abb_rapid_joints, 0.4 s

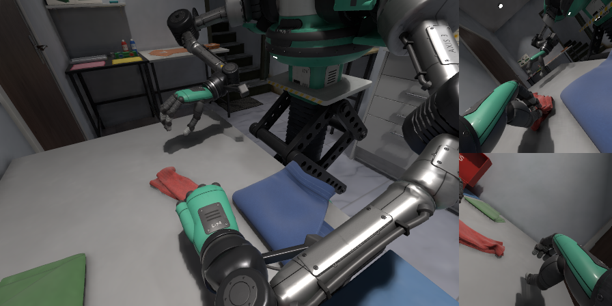R joints 85 34 -116 128 -12 -88 109, 450 -15 223, 57 8 -82, 81 11 58, 40, tips 15 19 124, 21 74 125, 4 74 125, -13 75 122, -27 77 110. L joints 46 52 -48 60 140 -89 -106, 470 257 175, -4 -62 -79, 5 78 -62, 0, tips 15 -40 124, 21 -55 127, 5 -52 126, -13 -47 121, -28 -49 109. Torso joints 245. Base. Camera 540 515 487, -34 -75 -57, -89 45 -5
T_ROB_R: MoveAbsJ [84.8,34.2,-116.5,128.4,-11.9,-87.6,108.9], vmax, fine, tool0;
T_ROB_R: g_MoveTo 40.1;
T_ROB_R: Set_thumb [14.9,19.1,124.3];
T_ROB_R: Set_index [20.8,74.2,125.3];
T_ROB_R: Set_middle [4.0,74.3,125.4];
T_ROB_R: Set_ring [-12.7,75.0,121.8];
T_ROB_R: Set_little [-27.2,76.5,109.6];
T_ROB_L: MoveAbsJ [45.8,51.6,-48.2,60.4,140.2,-88.7,-105.9], vmax, fine, tool0;
T_ROB_L: g_MoveTo 0.0;
T_ROB_L: Set_thumb [15.3,-39.9,124.1];
T_ROB_L: Set_index [21.0,-54.7,126.5];
T_ROB_L: Set_middle [4.8,-52.4,125.8];
T_ROB_L: Set_ring [-12.8,-46.8,121.3];
T_ROB_L: Set_little [-27.8,-48.9,109.0];
Set_torso [245.4];
Set_base [0.0,0.0,0.0];

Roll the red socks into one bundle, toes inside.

T_ROB_R: g_MoveTo 39.9;
T_ROB_R: Set_thumb [15.1,18.7,124.2];
T_ROB_R: Set_index [20.8,74.2,125.2];
T_ROB_R: Set_middle [4.0,74.9,125.4];
T_ROB_R: Set_ring [-12.9,75.1,121.8];
T_ROB_R: Set_little [-27.1,76.7,109.6];
T_ROB_L: MoveAbsJ [46.1,51.4,-48.4,59.4,139.4,-89.0,-106.4], vmax, fine, tool0;
T_ROB_L: Set_thumb [19.1,-71.3,108.1];
T_ROB_L: Set_index [19.3,-33.6,117.2];
T_ROB_L: Set_middle [5.0,-42.6,120.6];
T_ROB_L: Set_ring [-12.7,-46.7,121.2];
T_ROB_L: Set_little [-27.8,-49.6,109.0];
